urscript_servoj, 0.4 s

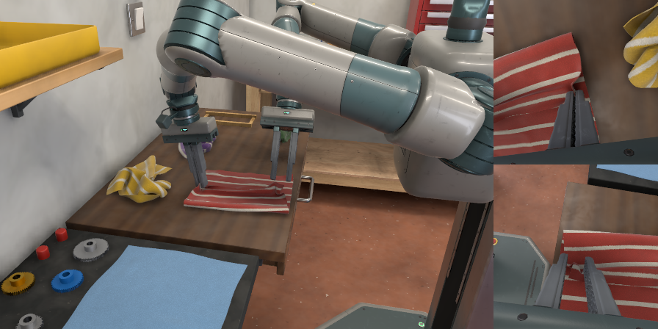R joints 107 36 -116 141 -107 37 22, 389 -6 871, 1 57 -82, 100 -1 0, 26. L joints 109 7 -124 85 125 -67 146, 592 -1 832, -17 1 -99, 98 -9 -17, 2. Torso joints 596. Base. Camera 297 859 1333, 18 -88 -45, -98 -20 1
servoj([1.8679, 0.6220, -2.0178, 2.4679, -1.8641, 0.6406, 0.3821]) # right
rq_move(204) # right
servoj([1.9096, 0.1183, -2.1726, 1.4814, 2.1730, -1.1617, 2.5549]) # left
rq_move(251) # left
set_torso([0.596])
set_base([0.000, 0.000, 0.0000])

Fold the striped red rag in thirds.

servoj([2.0295, 0.3735, -2.0059, 2.3762, -1.5669, 0.8176, 0.3836]) # right
servoj([1.9124, 0.1191, -2.1715, 1.4827, 2.1744, -1.1631, 2.5560]) # left
rq_move(255) # left
set_torso([0.594])
